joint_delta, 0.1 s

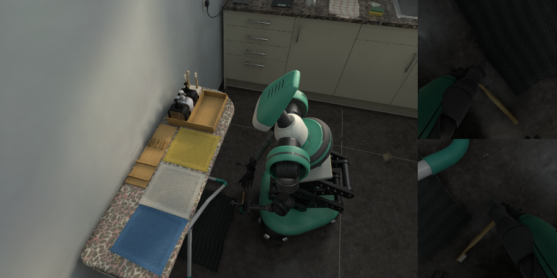R joints 33 23 -62 55 -113 19 -89, 342 -59 136, 2 89 -45, 15 -45 -88, 30, tips 56 104 74, 27 144 97, 4 153 102, -18 145 97, -40 123 85. L joints 21 9 -30 54 49 -28 79, 343 40 134, 7 -89 -45, -13 -45 88, 28, tips 55 -104 75, 26 -141 101, 5 -153 102, -17 -142 101, -40 -123 85. Torso joints 5. Base. Camera 317 958 1903, 17 -62 -76, -98 -21 -5

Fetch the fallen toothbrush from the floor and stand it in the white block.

R520441504386627485350501t500500500i500500501l500500500 L545467496389561541423499t500500501i500499498m499500500r500497496l500500500
